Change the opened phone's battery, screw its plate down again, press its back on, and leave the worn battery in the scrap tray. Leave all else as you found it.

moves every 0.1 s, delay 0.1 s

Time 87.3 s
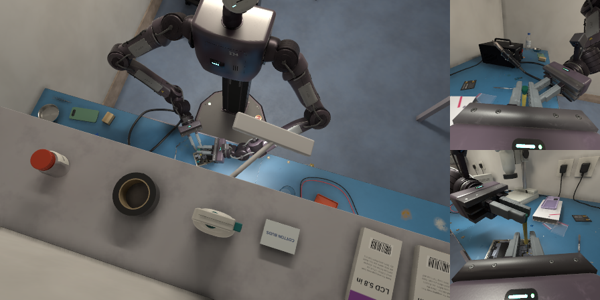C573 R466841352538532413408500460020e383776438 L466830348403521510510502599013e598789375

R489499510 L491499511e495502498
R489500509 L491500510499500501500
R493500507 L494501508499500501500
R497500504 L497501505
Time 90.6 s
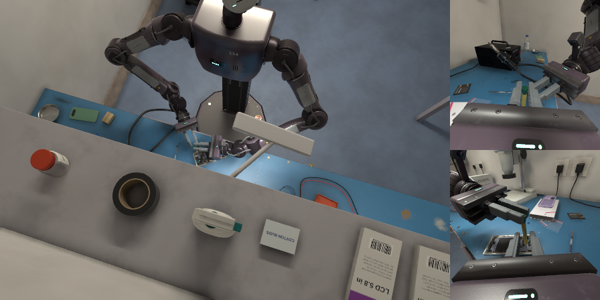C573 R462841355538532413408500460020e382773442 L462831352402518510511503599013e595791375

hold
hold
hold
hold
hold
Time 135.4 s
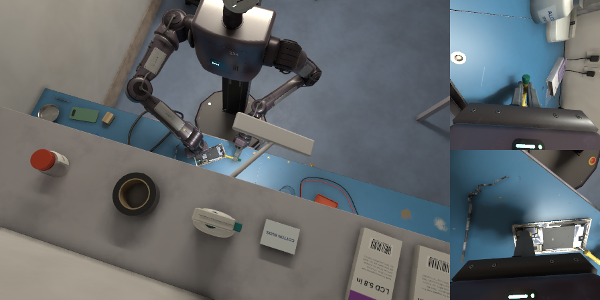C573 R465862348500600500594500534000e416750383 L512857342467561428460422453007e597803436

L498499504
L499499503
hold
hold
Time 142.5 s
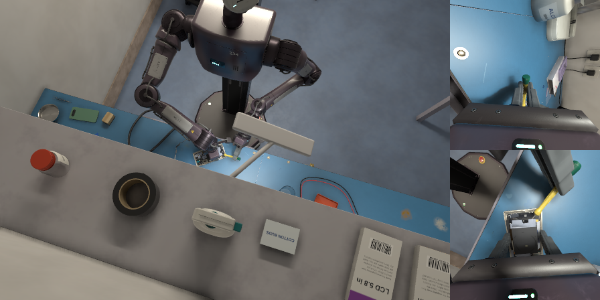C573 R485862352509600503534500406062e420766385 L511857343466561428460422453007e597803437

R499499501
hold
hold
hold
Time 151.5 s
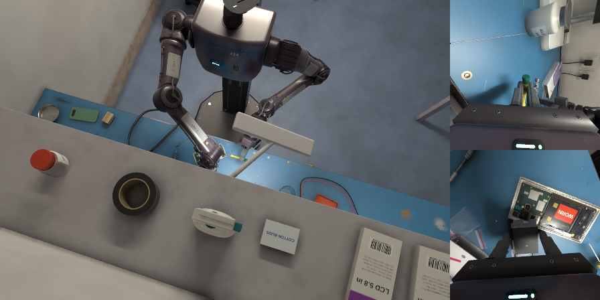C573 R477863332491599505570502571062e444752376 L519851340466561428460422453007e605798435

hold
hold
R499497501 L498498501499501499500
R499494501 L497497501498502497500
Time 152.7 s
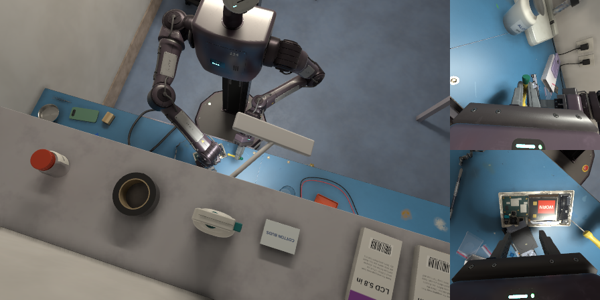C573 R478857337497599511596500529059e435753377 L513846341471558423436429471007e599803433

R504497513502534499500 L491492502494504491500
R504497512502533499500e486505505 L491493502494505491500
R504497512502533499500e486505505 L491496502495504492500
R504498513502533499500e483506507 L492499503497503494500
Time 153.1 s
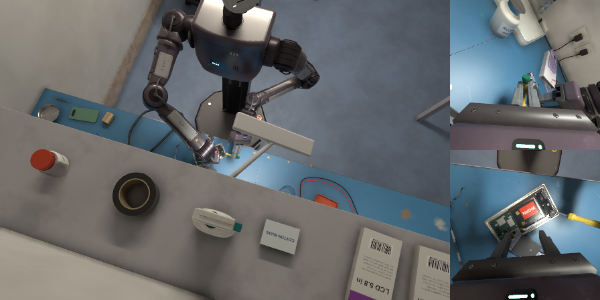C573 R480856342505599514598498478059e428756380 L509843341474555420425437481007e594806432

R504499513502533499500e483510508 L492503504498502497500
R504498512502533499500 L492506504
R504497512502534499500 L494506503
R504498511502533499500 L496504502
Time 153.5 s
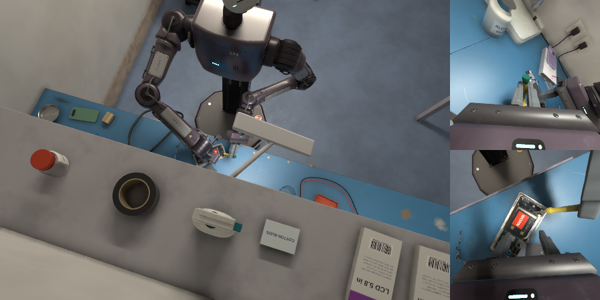C573 R482855347513598512574498433059e420761384 L506845342474554420422439485007e591807433

R504500510502530499500 L498502502
R503502509502525499500
R502506506501518499500
R501509503500510500500
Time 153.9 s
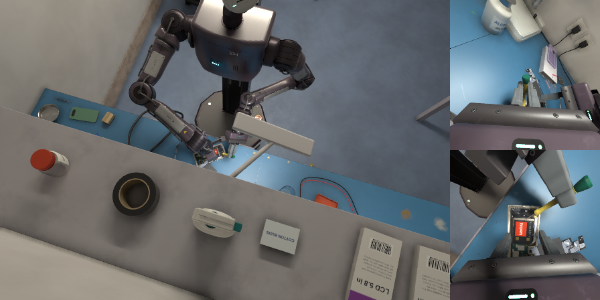C573 R483856351519598508540500409059e415766388 L505846342474554420422439485007e591808433

R500509502500504500500
R500506501
R500503501
hold
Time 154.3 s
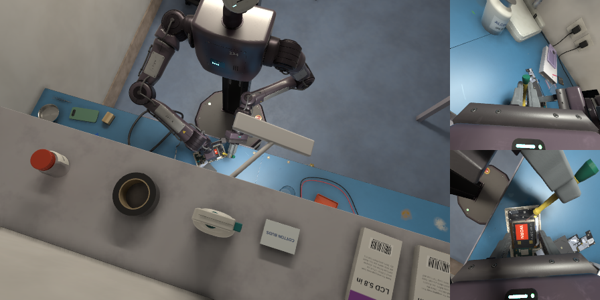C573 R484860351519598507535500406059e415768389 L505846342474554420422439485007e591808433

hold
hold
hold
hold
R500501502 L500501502
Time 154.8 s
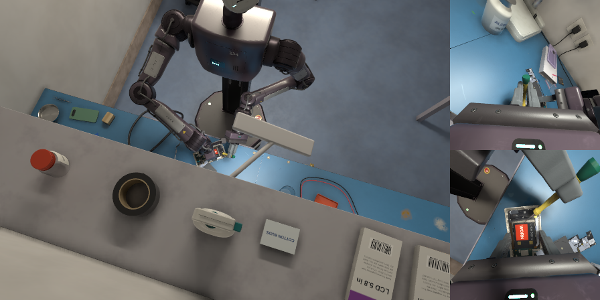C573 R484860351519598507535500406059e415768389 L505846342474554420422439485007e591808433

R501503502 L499502503
R501504502 L499503503
R500503501 L498503502
R500502501 L498503502
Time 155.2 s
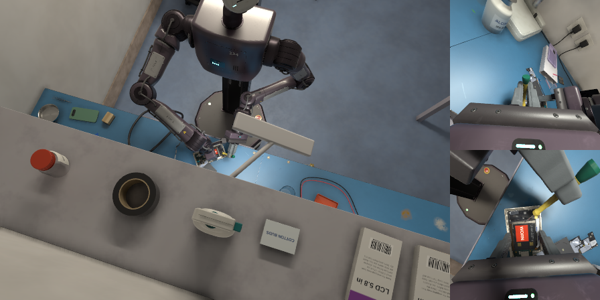C573 R484861352519598507535500406059e415768389 L505847343474554420422439485007e590808433

R500502501 L498502502
L497501501
L497500500
L497499500
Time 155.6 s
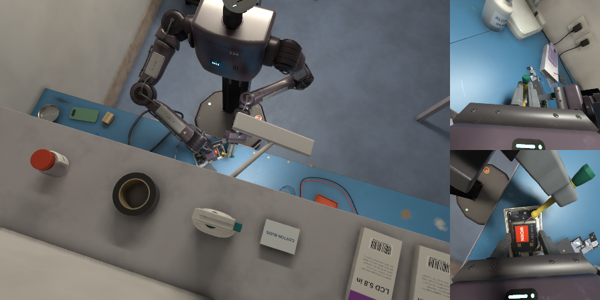C573 R484862352519598507535500406059e415769389 L504848343474554420422440485007e589808433

L498498500
L498497500
L498496500
L498495500
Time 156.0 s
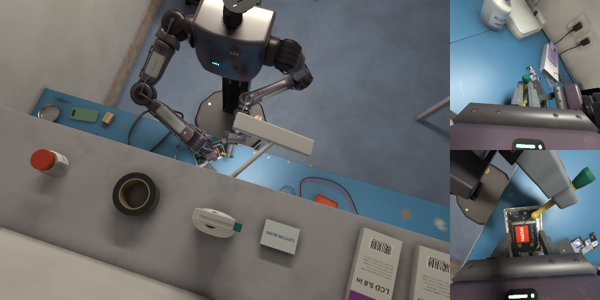C573 R484862352519598507535500406059e415769389 L504847343474554420421440485007e589808433

L497495500
L497495500
hold
L498497500
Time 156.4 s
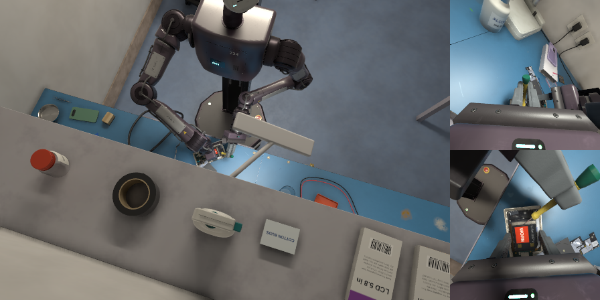C573 R484862352519598507535500406059e415769389 L503846343474555420421441485007e588809433

hold
hold
hold
R500501501500500500497
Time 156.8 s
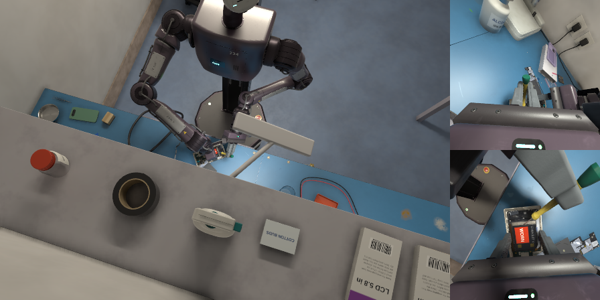C573 R484862352519598507535500406059e415769389 L503846343474555420421440485007e588809433

hold
hold
hold
hold
R500501501500500500497
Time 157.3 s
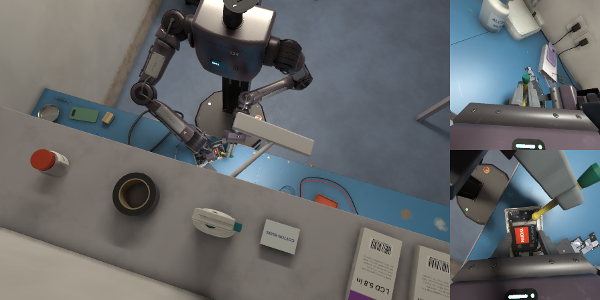C573 R484862352519598507535500406056e416769389 L503846343474554420421440485007e588809433

hold
R500501501500500500497
hold
R499501501500500500497
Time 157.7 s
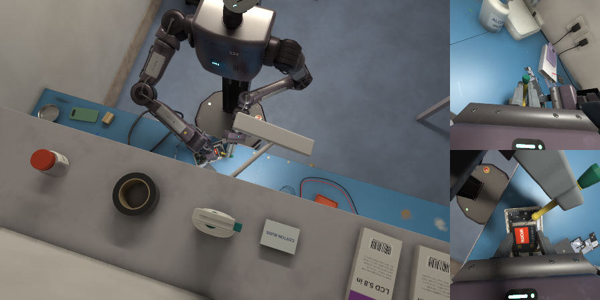C573 R484862352519598507535500406051e416769388 L503846343474554420421440485007e588809433

hold
hold
hold
hold
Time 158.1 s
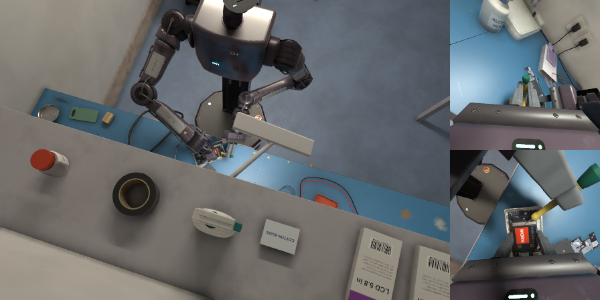C573 R484862352519598507535500406050e416769388 L503846343474554420421440485007e588809433

hold
hold
hold
hold
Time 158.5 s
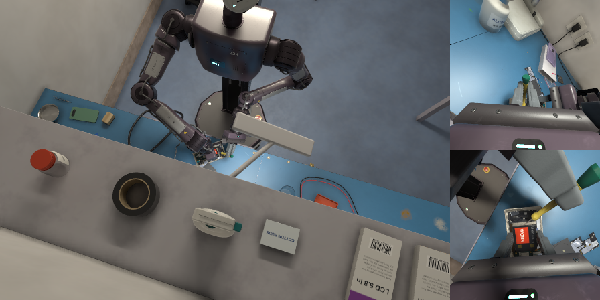C573 R484862352519598507535500406050e416769388 L503846343474554420421440485007e588809433

hold
hold
hold
hold
hold
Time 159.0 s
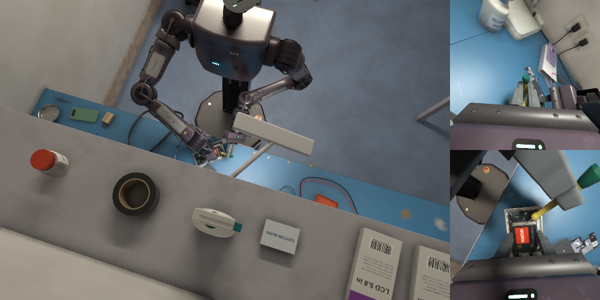C573 R484862352519598507535500406050e416769388 L503846343474554420421440485007e588809433

hold
hold
hold
hold
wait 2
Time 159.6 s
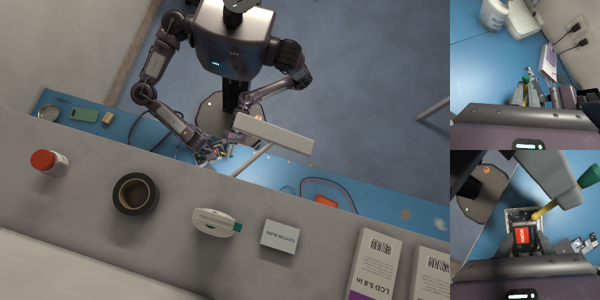C573 R484862352519598507535500406050e416769388 L503846343474554420421440485007e588809433

hold
hold
hold
hold
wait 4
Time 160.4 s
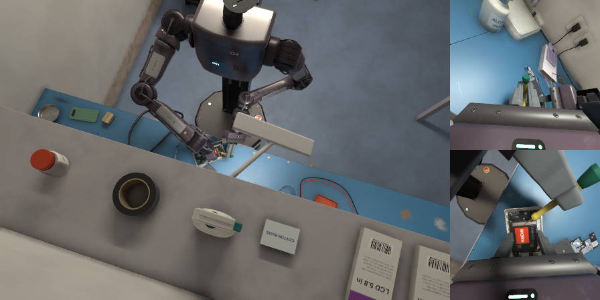C573 R484862352519598507535500406050e416769388 L503846343474554420421440485007e588809433

hold
hold
hold
hold
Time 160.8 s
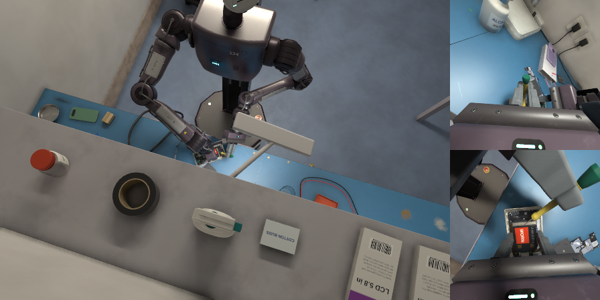C573 R484862352519598507535500406050e416769388 L503846343474554420421440485007e588809433

hold
hold
hold
hold
hold
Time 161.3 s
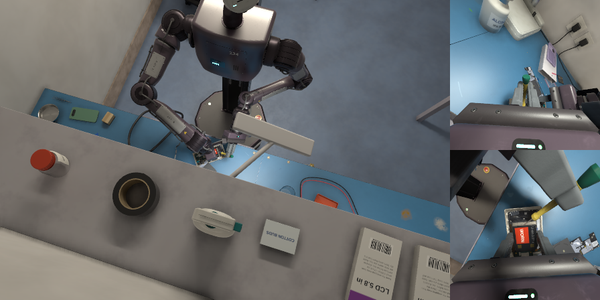C573 R484862352519598507535500406050e416769388 L503846343474554420421440485007e588809433

hold
hold
hold
hold
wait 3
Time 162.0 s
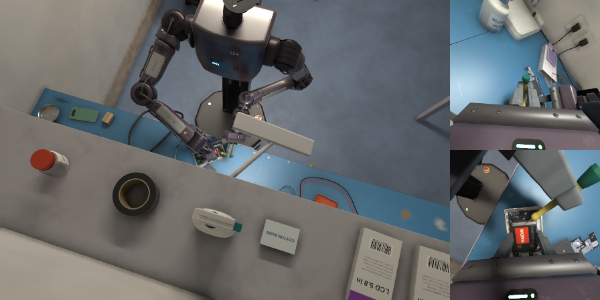C573 R484862352519598507535500406050e416769388 L503846343474554420421440485007e588809433

hold
hold
hold
hold
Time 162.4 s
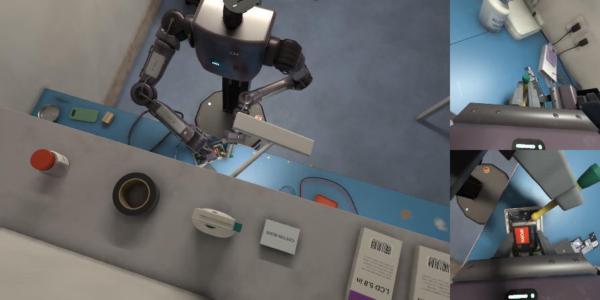C573 R484862352519598507535500406050e416769388 L503846343474554420421440485007e588809433

hold
hold
hold
hold
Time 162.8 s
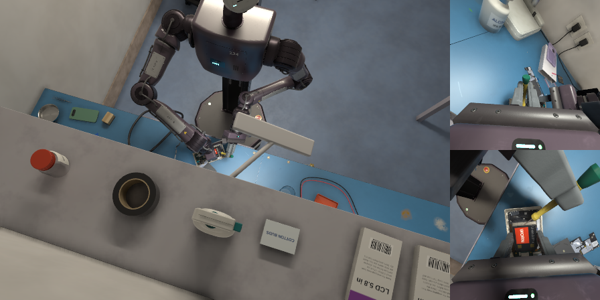C573 R484862352519598507535500406050e416769388 L503846343474554420421440485007e588809433

hold
hold
hold
hold
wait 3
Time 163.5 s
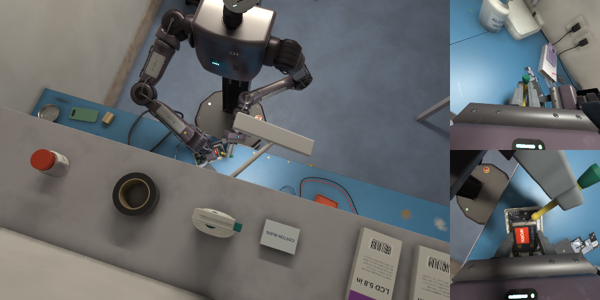C573 R484862352519598507535500406050e416769388 L503846343474554420421440485007e588809433

hold
hold
hold
hold
hold
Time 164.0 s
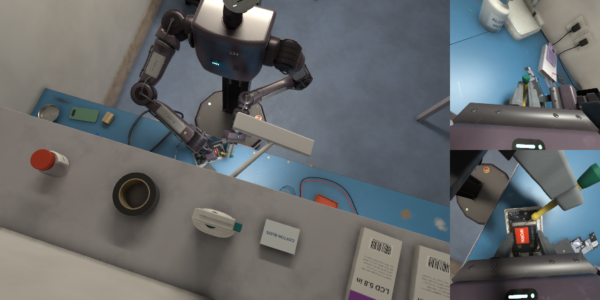C573 R484862352519598507535500406050e416769388 L503846343474554420421440485007e588809433

hold
hold
hold
hold
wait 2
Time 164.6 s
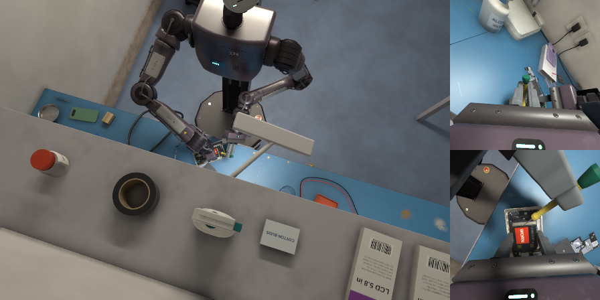C573 R484862352519598507535500406050e416769388 L503846343474554420421440485007e588809433

hold
hold
hold
hold
hold
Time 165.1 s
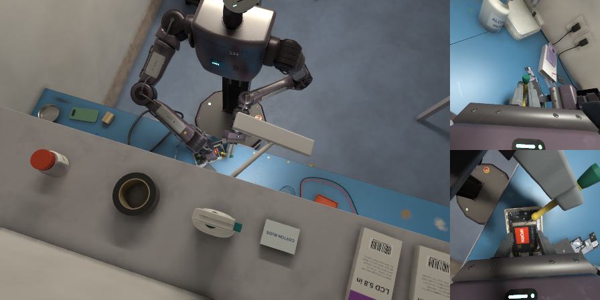C573 R484862352519598507535500406050e416769388 L503846343474554420421440485007e588809433

hold
hold
hold
hold
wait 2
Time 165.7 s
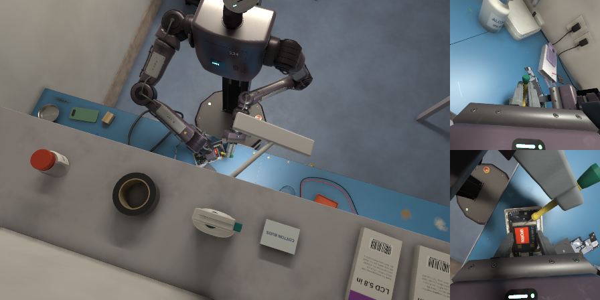C573 R484862352519598507535500406050e416769388 L503846343474554420421440485007e588809433

hold
hold
hold
hold
hold
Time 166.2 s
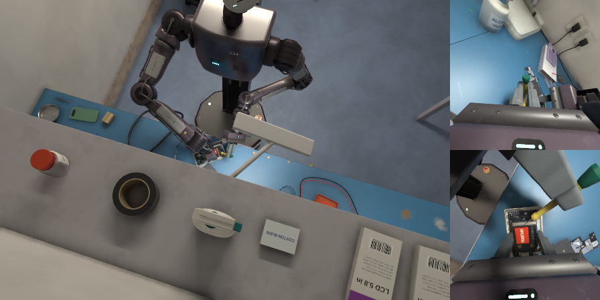C573 R484862352519598507535500406050e416769388 L503846343474554420421440485007e588809433

hold
hold
hold
hold
hold
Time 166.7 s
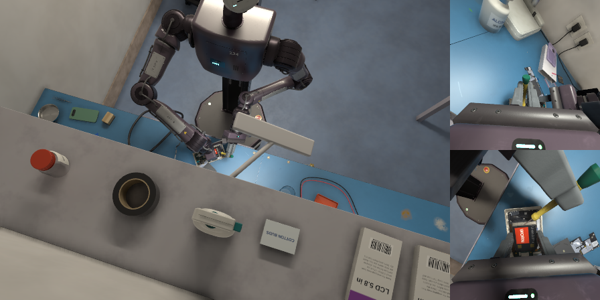C573 R484862352519598507535500406050e416769388 L503846343474554420421440485007e588809433

hold
hold
hold
hold
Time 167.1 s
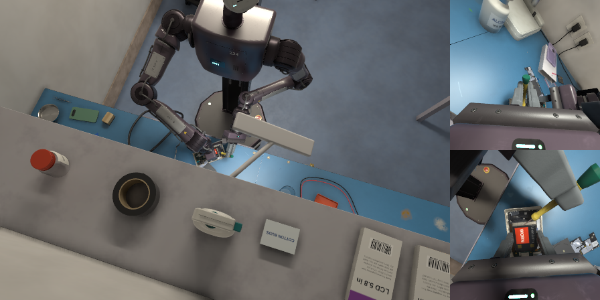C573 R484862352519598507535500406050e416769388 L503846343474554420421440485007e588809433

hold
hold
hold
hold
hold
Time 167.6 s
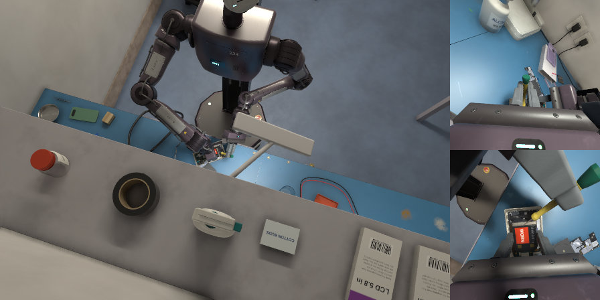C573 R484862352519598507535500406050e416769388 L503846343474554420421440485007e588809433

hold
hold
hold
hold
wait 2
